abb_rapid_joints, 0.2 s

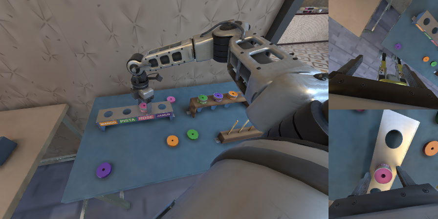R joints 96 39 -111 89 -85 73 -47, 490 -199 99, 0 0 -100, -99 -11 0, 70. L joints 131 49 -101 112 122 -98 63, 357 188 351, 0 0 -100, 0 -100 0, 110. Torso joints 439. Base. Head -35 46. Camera 106 -46 493, 57 -40 -72, -57 -82 0
T_ROB_R: MoveAbsJ [96.0,38.7,-111.2,89.1,-84.7,72.6,-47.3], vmax, fine, tool0;
T_ROB_R: g_MoveTo 70.4;
T_ROB_L: MoveAbsJ [130.6,48.7,-101.3,111.9,121.9,-98.4,63.0], vmax, fine, tool0;
T_ROB_L: g_MoveTo 110.0;
Set_torso [439.1];
Set_base [0.0,0.0,0.0];
Set_head [-35.1,45.9];

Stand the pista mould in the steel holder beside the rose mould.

T_ROB_R: MoveAbsJ [96.8,39.0,-110.9,89.6,-84.3,73.4,-47.3], vmax, fine, tool0;
Set_base [-0.1,0.0,0.0];
